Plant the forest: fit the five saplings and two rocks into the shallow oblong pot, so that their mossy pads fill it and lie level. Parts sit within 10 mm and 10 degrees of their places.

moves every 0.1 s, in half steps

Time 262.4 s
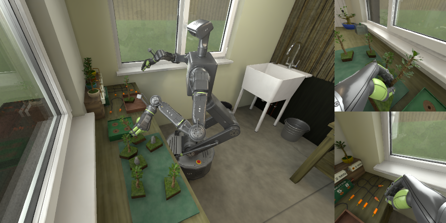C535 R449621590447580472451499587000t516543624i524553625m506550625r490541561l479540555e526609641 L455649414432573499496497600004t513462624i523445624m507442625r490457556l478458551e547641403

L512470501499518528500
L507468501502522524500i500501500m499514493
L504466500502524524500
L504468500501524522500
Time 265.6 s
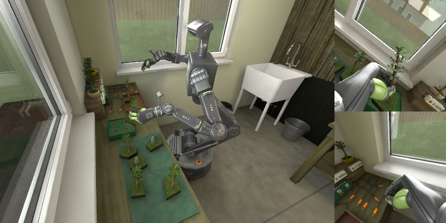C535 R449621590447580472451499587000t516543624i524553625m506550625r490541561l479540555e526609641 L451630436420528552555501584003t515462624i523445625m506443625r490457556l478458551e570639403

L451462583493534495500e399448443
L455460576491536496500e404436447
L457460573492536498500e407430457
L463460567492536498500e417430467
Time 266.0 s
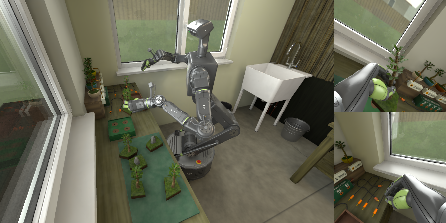C535 R449621590447580472451499587000t516543624i524553625m506550625r490541561l479540555e526609641 L442623454436535569574503567003t515462624i523446625m506443625r490457556l478458551e549626393

L469460562492536498500
L478462557492536498500t499486495i500501499m499513493
L484466551492536498500
L490470549491536500500
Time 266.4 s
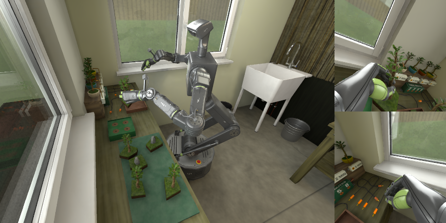C535 R449621590447580472451499587000t516543624i524553625m506550625r490541561l479540555e526609641 L437616467458541581589505544003t515462624i523446624m505443625r490457556l478458551e535614389

L496472543491536500500
L503478539491536500500
L507482535492536502500
L512488530492536502500
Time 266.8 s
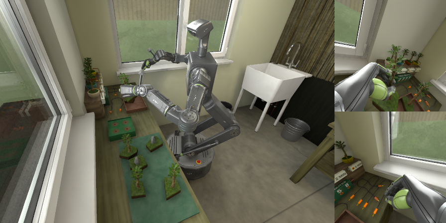C535 R449621590447580472451499587000t516543624i524553625m506550625r490541561l479540555e526609641 L438612476480547586598508518002t515462624i524446624m505443625r490457556l478458551e528609390

L516492526492536502500
L522500520492536502500
L526508515493538504500
L532514508493538504500
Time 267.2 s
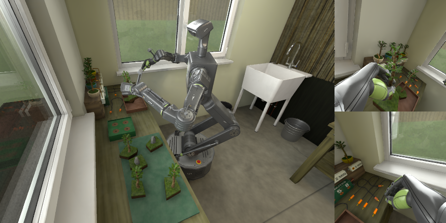C535 R449621590447580472451499587000t516543624i524553625m506550625r490541561l479540555e526609641 L443613481503552585599510490002t515462624i524446624m505443625r490457556l478458551e524609391

L534520504492536506500t498486495
L536526499492536506500
L536534492494536506500
L537542485494538506500
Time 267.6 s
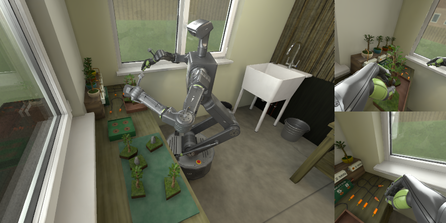C535 R449621590447580472451499587000t516543624i524553625m506550625r490541561l479540555e526609641 L451619480523557579592513464002t515462624i524446624m505443625r490457556l478458551e524613392

L539550479492538506500
L536560474492536506500
L534568470495536507500
L530574466495534507500
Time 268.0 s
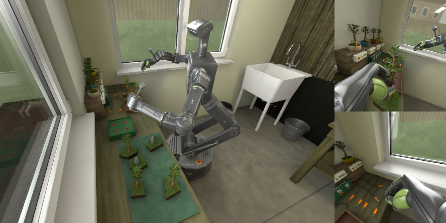C535 R449621590447580472451499587000t516543624i524553625m506550625r490541561l479540555e526609641 L459633474540562568578515439002t515462624i524446624m505443625r490457556l478458551e525619394

L525576466495530507500
L517570477497520504500
L508554489498508501500
L504540495498504501500t497486495m500513493
